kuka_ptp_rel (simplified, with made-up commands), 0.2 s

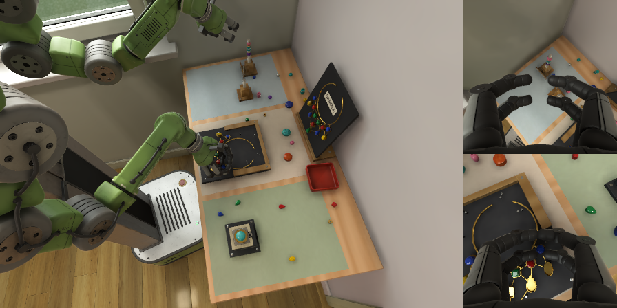R joints -36 -49 54 86 117 98 -44, 376 -148 29, 44 -34 -83, -61 -79 0, 0, tips 18 -9 130, 18 4 130, -18 13 131, -18 -11 131. L joints -11 -26 75 75 114 121 -95, 543 210 250, 47 33 -82, 57 -82 0, 22, tips 18 19 130, 18 -19 131, -18 -19 131, -18 19 131. Torso joints 761. Base. Camera 314 -494 804, 11 44 -89, 91 -40 -8

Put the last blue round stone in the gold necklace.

R: PTP_REL {A1 -0.14, A2 0.27, A3 -0.34, A4 -0.29, A5 0.09, A6 -0.32, A7 0.46}
R: GRIP(6.1)
R: SET_thumb({thumb_x 0.0, thumb_y -6.6, thumb_z 0.6})
R: SET_index({index_x 0.0, index_y 10.2, index_z 1.5})
R: SET_middle({middle_x 0.0, middle_y 3.8, middle_z 0.3})
R: SET_ring({ring_x 0.0, ring_y -5.0, ring_z 0.3})
L: GRIP(21.9)
